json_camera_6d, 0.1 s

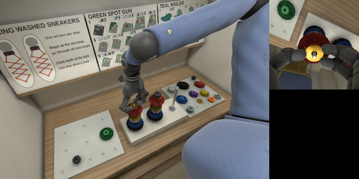R -2 85 663, 3 74 68, 69 -51 52, 29, tips 0 -27 158, 15 24 160, -15 24 160. Base. Camera 1542, -2 -73 -68
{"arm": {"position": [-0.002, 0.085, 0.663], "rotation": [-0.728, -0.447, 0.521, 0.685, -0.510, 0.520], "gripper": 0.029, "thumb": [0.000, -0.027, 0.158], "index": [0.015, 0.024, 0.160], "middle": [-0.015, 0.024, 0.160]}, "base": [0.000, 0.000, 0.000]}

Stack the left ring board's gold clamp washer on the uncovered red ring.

{"arm": {"position": [-0.003, 0.084, 0.662], "rotation": [-0.728, -0.447, 0.521, 0.685, -0.510, 0.520], "gripper": 0.031, "thumb": [0.000, -0.029, 0.158], "index": [0.015, 0.026, 0.160], "middle": [-0.015, 0.026, 0.160]}, "base": [0.000, 0.000, 0.000]}
